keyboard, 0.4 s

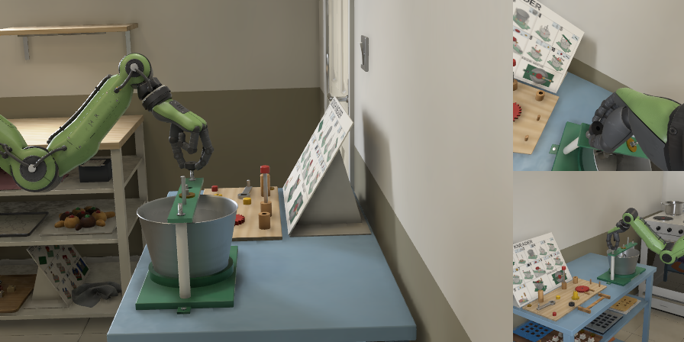R -150 360 1551, 1 100 0, 95 -1 -30, 22, tips 15 28 124, 24 65 126, 7 66 125, -10 42 56. Base. Camera 571, -1 24 97, 100 3 0

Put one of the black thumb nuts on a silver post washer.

> a1 f5 x15
